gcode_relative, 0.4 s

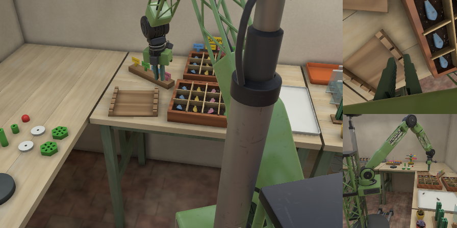R 832 133 99, -4 -6 -100, -58 -81 7, 16. Base. Camera -363 369 831, 78 -19 -60, -23 -97 1

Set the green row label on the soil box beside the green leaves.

G91 G1 X34.6 Y4.2 Z-1.6 A0.6 B-0.2 C11.7 S15.8
